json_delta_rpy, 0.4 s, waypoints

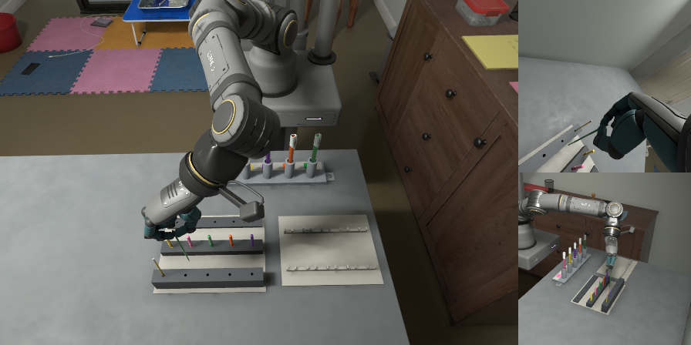R 618 -165 169, 3 -10 -99, 29 -95 11, 0, tips 14 32 90, 16 44 92, 6 36 59. Base. Camera 839 -30 602, -62 -1 -79, 0 100 -2

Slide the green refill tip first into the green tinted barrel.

{"arm": {"position": {"x": -103.3, "y": 105.2, "z": 49.4}, "rotation": {"roll": -0.3, "pitch": 0.0, "yaw": 8.4}, "thumb": {"thumb_x": 0.2, "thumb_y": 0.9, "thumb_z": -0.5}, "index": {"index_x": -0.1, "index_y": -1.5, "index_z": -0.8}, "middle": {"middle_x": -0.1, "middle_y": -0.1, "middle_z": 0.6}}, "base": {"forward": 0.1, "left": 0.0, "turn_left": 0.0}}
